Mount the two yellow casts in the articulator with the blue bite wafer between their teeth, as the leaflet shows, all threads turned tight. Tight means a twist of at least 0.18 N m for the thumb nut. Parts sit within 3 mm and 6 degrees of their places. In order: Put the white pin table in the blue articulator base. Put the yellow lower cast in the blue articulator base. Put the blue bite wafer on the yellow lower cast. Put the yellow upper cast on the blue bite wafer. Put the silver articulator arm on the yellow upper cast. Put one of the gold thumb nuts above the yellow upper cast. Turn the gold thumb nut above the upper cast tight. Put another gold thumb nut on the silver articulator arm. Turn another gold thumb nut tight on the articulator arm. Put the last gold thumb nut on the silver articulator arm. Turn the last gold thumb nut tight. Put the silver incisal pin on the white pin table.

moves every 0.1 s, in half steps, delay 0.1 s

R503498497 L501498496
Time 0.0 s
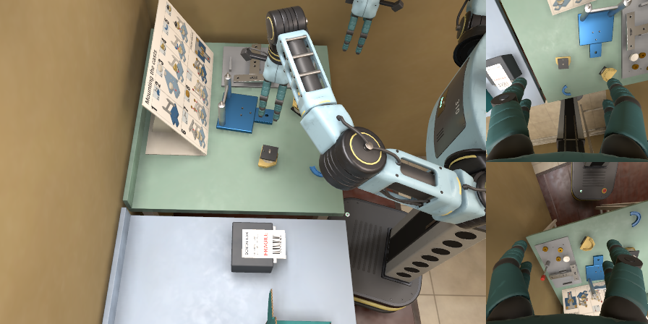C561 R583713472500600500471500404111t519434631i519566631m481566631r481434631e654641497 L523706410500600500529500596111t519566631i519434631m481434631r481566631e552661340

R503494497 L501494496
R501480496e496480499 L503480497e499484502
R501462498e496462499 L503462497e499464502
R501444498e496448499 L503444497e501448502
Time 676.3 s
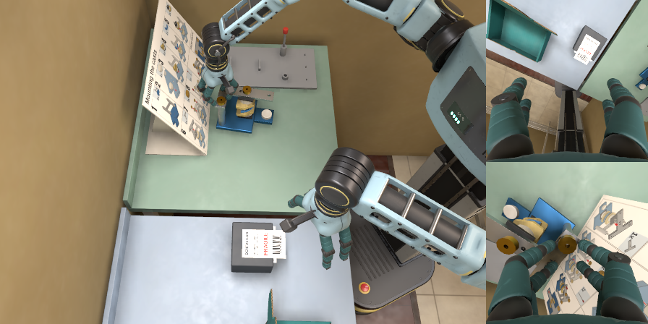C561 R486749441500600500412500453031t519476631i519524631m481523631r481477631e547647447 L539688317500600500456500590111t519566631i519434631m481434631r481566631e607643284

R504496499500502500500t500505500i500495500m500495500r500504500
R504496499500506500500
R506498500500516500500t500505500i500495500m500495500r500505500
R508498500500524500500t500505500i500495500m500495500r500504500
R508498500500522500500t500499500i500500499m500495500r500504500
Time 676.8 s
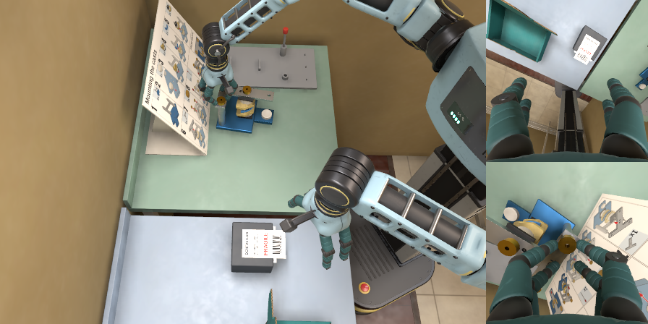C561 R486748441500600500409500460023t519481631i519520631m481518631r481481631e547646446 L539688317500600500456500590111t519566631i519434631m481434631r481566631e607643284

R506498500500514500500t500502499i500497499m500498499r500502499
Rt500505498i500490497m500493497r500507498
Rt500510497i500484495m500488495r500512496
R504498499501502502500t500511496i500482493m500487494r500513494
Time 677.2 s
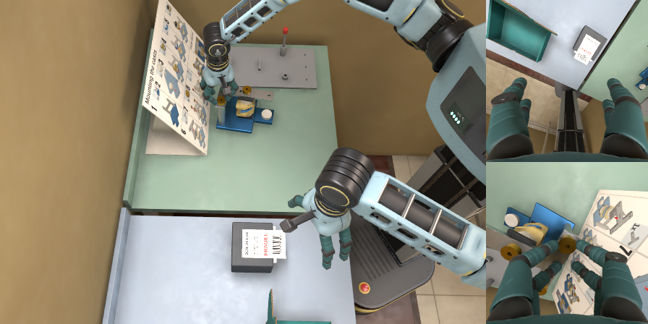C561 R486749441500600500406500465020t519482631i519519631m481511629r481488629e547646446 L538688317500600500456500590111t519566631i519434631m481434631r481566631e607643284

Rm500489496r500511496
Rt500511496i500482493
R504496499500500500500m500495498r500505498
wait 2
R502496499500498500500t500508498i500487496m500497499r500504499
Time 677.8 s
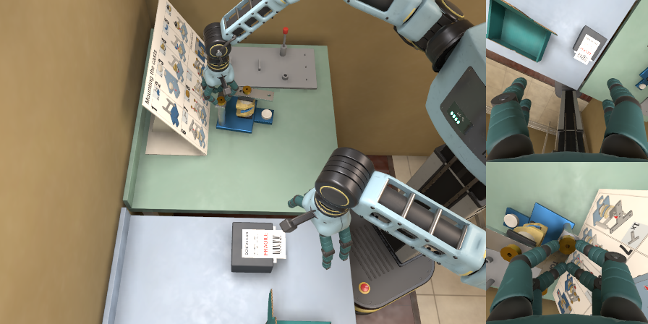C561 R486749441500600500406500466019t519483630i519519631m481506627r481493627e547645446 L538688317500600500456500590111t519566631i519434631m481434631r481566631e607643284

R502496499500494500500t500503500i500495499m500499500r500501500
R502496499500488500500t500499500i500501500m500501500r500499500
R501498498500482500500t500497500i500503500m500503500r500497500
R501498498500480500500t500495499i500505499m500505500r500495500
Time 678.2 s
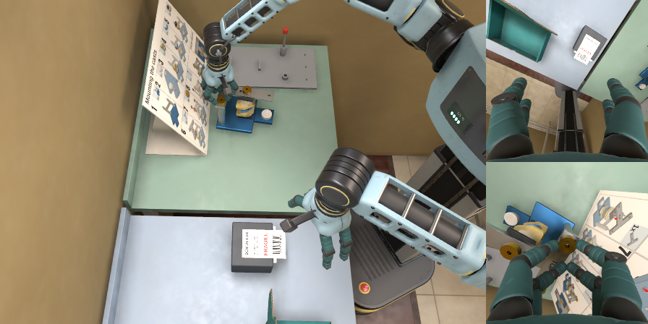C561 R486748441500600500408500461023t519481631i519521631m481507628r481492628e547646446 L539688317500600500456500590111t519566631i519434631m481434631r481566631e608643284

R501498498500482500500t500494500i500505500m500512502r500489502
R502498499500488500500i500503500m500513503r500488503
Rt500499501i500501500m500512503r500489503
Ri500499500
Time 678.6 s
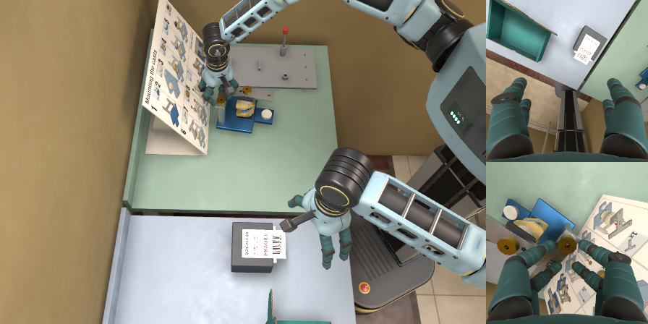C561 R486748441500600500412500453033t519475631i519525631m481519630r481481630e547647447 L539688317500600500456500590111t519566631i519434631m481434631r481566631e607643284

Rt500501500r500496501
Rm500503501
Rr500498500
hold
Rt500505500i500495500m500495500r500505500
R504498499500502500500r500505500
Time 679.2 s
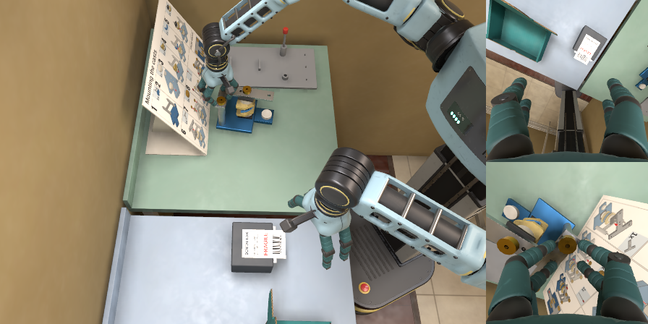C561 R486748441500600500412500453029t519477631i519523631m481523631r481477631e547647447 L539688317500600500456500590111t519566631i519434631m481434631r481566631e607643284

R504498499500508500500i500495500m500494500r500505500
R506498502500516500500t500505500i500499500m500495500r500505500e501504502
R508498502500524500500t500502499i500497499m500498499r500502499
R506498502500522500500t500505498i500491497m500492497r500508497
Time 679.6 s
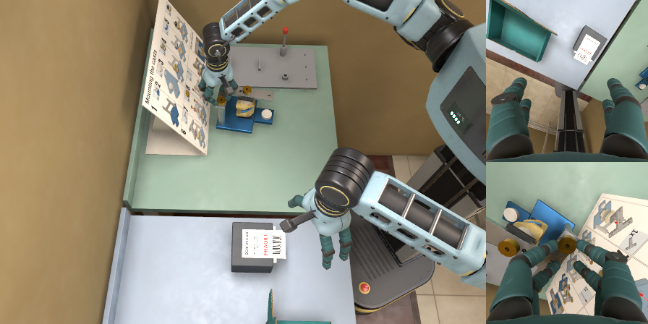C561 R486748441500600500408500460023t519482631i519521631m481517631r481483631e547646447 L539688317500600500456500590111t519566631i519434631m481434631r481566631e607644284

R504498499t500508497i500484495m500487495r500513495
R504498499500506500500t500510496i500482493m500486494r500514494
Rt500511497i500483494r500511496
R504496499m500494498
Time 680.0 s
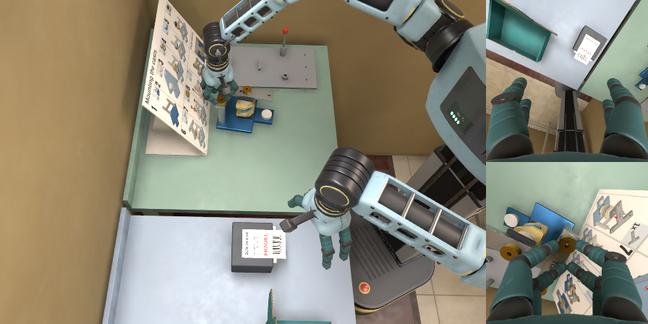C561 R486749442500600500406500466019t519483631i519519631m481506627r481494627e547646447 L538688317500600500456500590111t519566631i519434631m481434631r481566631e607643284

hold
Rt500511496i500483494
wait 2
Rt500505498i500491497m500498499r500502499
R502496499501496502500t500499500i500499500m500501500r500501500
R502496499501490502500t500498500i500502500m500502500r500498500
R501498498500482500500t500496500i500504500m500504500r500496500
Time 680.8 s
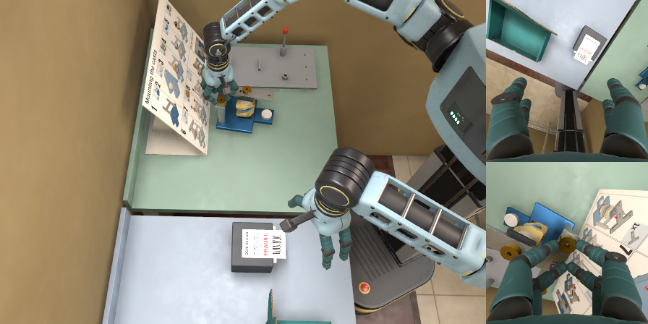C561 R486748441500600500406500465022t519481631i519520631m481507628r481493627e547646447 L538688317500600500456500590111t519566631i519434631m481434631r481566631e608643284

R501498498500480500500t500494500i500506499m500510501r500489501
R501498498500480500500i500506499m500512502r500488502
Rt500498500i500502500m500512503r500488503
Ri500499500
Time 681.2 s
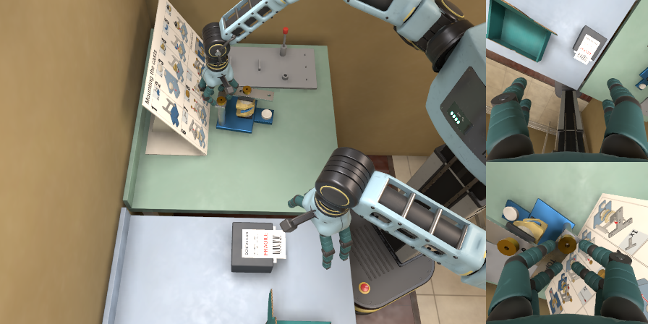C561 R486748441500600500411500454033t519476631i519526631m481518629r481482629e547647447 L538688317500600500456500590111t519566631i519434631m481434631r481566631e607643284

Rm500505502r500495502
Rm500503501r500497501
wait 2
R504498499500502500500t500505500i500491500m500495500r500504500
R504498499500506500500m500495500
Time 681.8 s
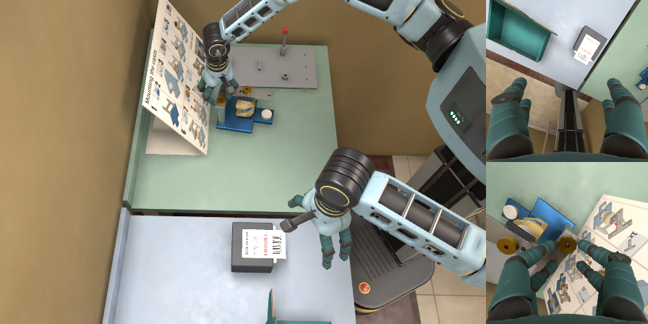C561 R486748441500600500411500453029t519477631i519523631m481522631r481478631e547647447 L539688317500600500456500590111t519566631i519434631m481434631r481566631e607643284

R506498500500516500500i500496500m500495500
R508498500500524500500t500504500i500502500m500495500r500504500
R508498500500520500500t500499500m500496500r500504500
R506498500500512500500t500499500i500501500r500504500
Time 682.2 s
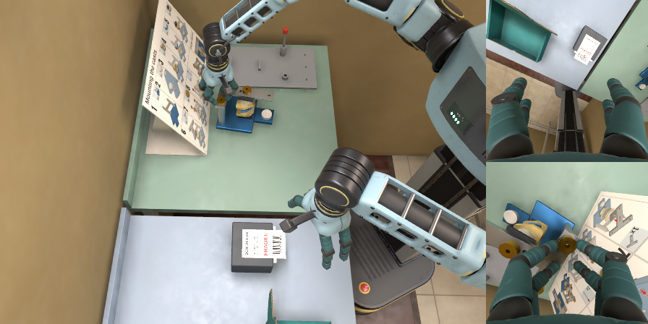C561 R486749441500600500407500462023t519481631i519521631m481517631r481482631e547646447 L538688317500600500456500590111t519566631i519434631m481434631r481566631e607643284

Rt500503499i500492498m500495498r500504499
Rt500509497i500485495m500489495r500510496
Rt500512496i500481493m500486493r500513494
Rm500488495
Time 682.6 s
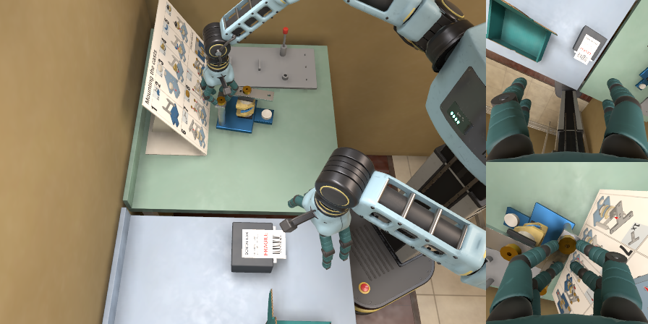C561 R486749441500600500406500465020t519482630i519519631m481507627r481491628e547646447 L538688317500600500456500590111t519566631i519434631m481434631r481566631e607644284

Ri500483494r500507497
Rm500495499
hold
Rt500508498i500487496m500497499r500504499
R502496499500498500500t500503499i500496499m500499499r500501499
R502496499500496500500t500499500i500501500m500501500r500499500
R502496499500488500500t500497500i500503500m500503500r500497500
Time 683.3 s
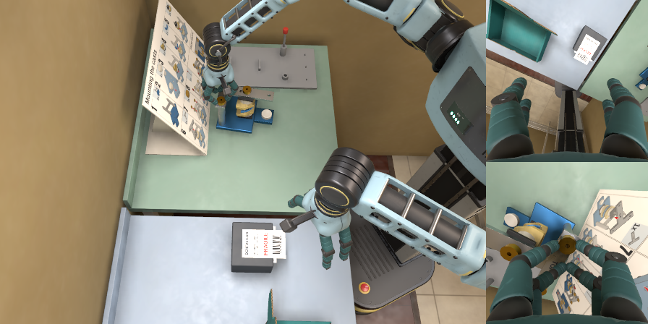C561 R486749441500600500406500465021t519482631i519519631m481506627r481492628e547646447 L539688317500600500456500590111t519566631i519434631m481434631r481566631e608643284

R501498498500482500500t500495500i500505500m500505500r500495500
R501498498500480500500
R501498498499482502500t500498500i500502500m500508501r500494501
R501496498499488502500t500499500m500510502r500492502
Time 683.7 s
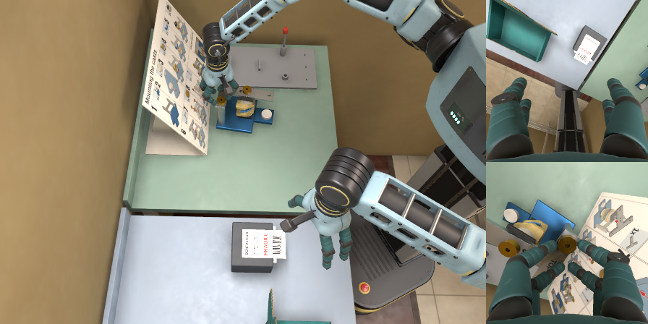C561 R486749441500600500410500457029t519478631i519523631m481509627r481488628e547647447 L539688317500600500456500590111t519566631i519434631m481434631r481566631e607643284

R502496499m500511503r500491503
Rm500509503
R504498499m500506502r500495502
Rm500504501r500497501
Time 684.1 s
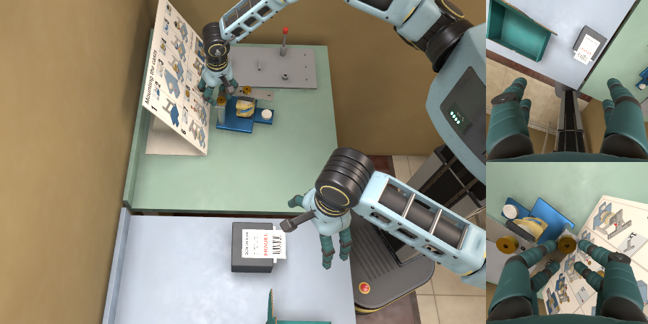C561 R485748441500600500412500452031t519477631i519524631m481520630r481480630e547647447 L539688317500600500456500590111t519566631i519434631m481434631r481566631e607643284

hold
Rr500498500
Rt500504500i500495500m500496500r500505500
R504498499500504500500r500505500
R504498499500508500500i500495500
R506498500500516500500t500504500i500495500m500496500r500505500
